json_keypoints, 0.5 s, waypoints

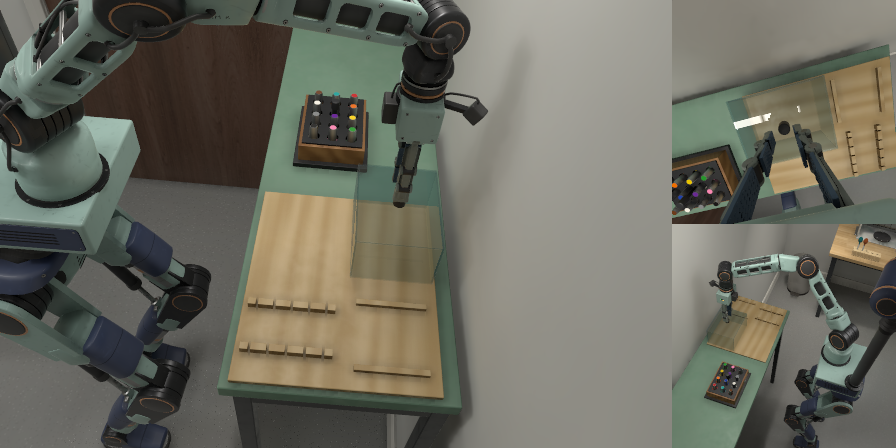R 605 3 164, 0 0 -100, -1 -100 0, 34. Camera 482 -634 779, 2 65 -76, 100 5 7
{"arm": {"points": [604.3, 2.3, 283.7, 605.0, 29.3, 163.8, 604.6, -24.2, 163.7]}}

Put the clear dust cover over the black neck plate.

{"arm": {"points": [605.8, 0.1, 256.6, 606.5, 27.0, 136.7, 606.2, -26.6, 136.6]}}
